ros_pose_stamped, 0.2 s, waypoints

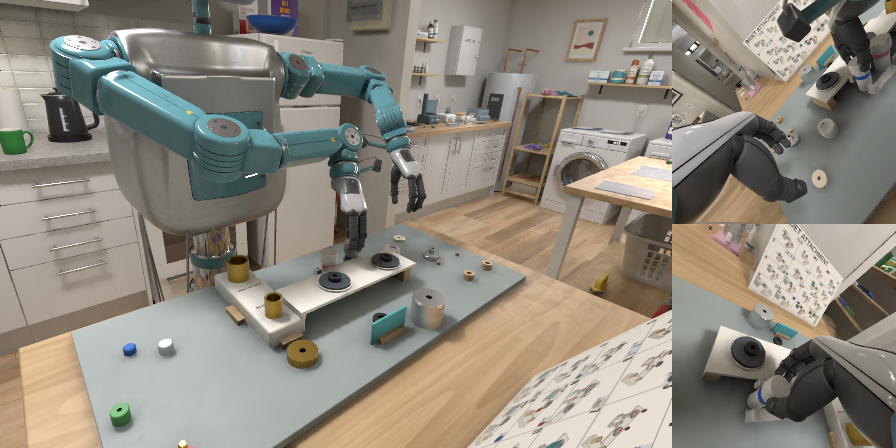R 431 109 93, 3 -1 -100, 79 -61 2, 30, tips 14 23 124, 24 68 125, 7 68 126. L 397 342 122, 2 0 -100, -97 26 -2, 52, tips 15 -13 124, 24 -80 125, 6 -80 126. Base. Camera 898 -439 436, -63 67 -39, 71 70 5
right_pose: {position: {x: 0.4312, y: 0.1092, z: 0.0934}, orientation: {x: 0.898, y: 0.439, z: 0.010, w: 0.009}}
right_gripper: {position: 0.0302}
right_thumb: {thumb_x: 0.0140, thumb_y: 0.0229, thumb_z: 0.1243}
right_index: {index_x: 0.0235, index_y: 0.0679, index_z: 0.1251}
right_middle: {middle_x: 0.0067, middle_y: 0.0683, middle_z: 0.1255}
left_pose: {position: {x: 0.3965, y: 0.3418, z: 0.1219}, orientation: {x: -0.609, y: 0.793, z: -0.007, w: 0.005}}
left_gripper: {position: 0.0518}
left_thumb: {thumb_x: 0.0154, thumb_y: -0.0133, thumb_z: 0.1245}
left_index: {index_x: 0.0241, index_y: -0.0800, index_z: 0.1254}
left_middle: {middle_x: 0.0064, middle_y: -0.0802, middle_z: 0.1258}
base: {forward: 0.0000, left: 0.0000, turn_left: 0.000}

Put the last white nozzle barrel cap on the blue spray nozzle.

right_pose: {position: {x: 0.4304, y: 0.1095, z: 0.0933}, orientation: {x: 0.898, y: 0.439, z: 0.006, w: 0.010}}
right_gripper: {position: 0.0157}
right_thumb: {thumb_x: 0.0161, thumb_y: 0.0336, thumb_z: 0.1222}
right_index: {index_x: 0.0228, index_y: 0.0635, index_z: 0.1241}
right_middle: {middle_x: 0.0063, middle_y: 0.0631, middle_z: 0.1245}
left_pose: {position: {x: 0.3963, y: 0.3419, z: 0.1220}, orientation: {x: -0.607, y: 0.794, z: -0.008, w: 0.008}}
left_gripper: {position: 0.0531}
left_thumb: {thumb_x: 0.0155, thumb_y: -0.0134, thumb_z: 0.1245}
left_index: {index_x: 0.0240, index_y: -0.0801, index_z: 0.1254}
left_middle: {middle_x: 0.0063, middle_y: -0.0802, middle_z: 0.1257}
base: {forward: 0.0000, left: 0.0003, turn_left: 0.000}
